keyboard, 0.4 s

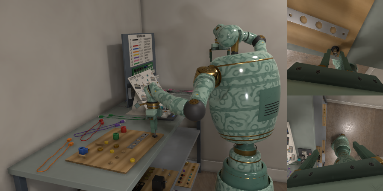R 538 205 1818, 0 100 0, 100 0 -5, 110. L 27 484 1240, 0 100 1, 35 -1 94, 28. Base. Camera 537, -1 23 97, 100 6 0

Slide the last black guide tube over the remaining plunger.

L> f8
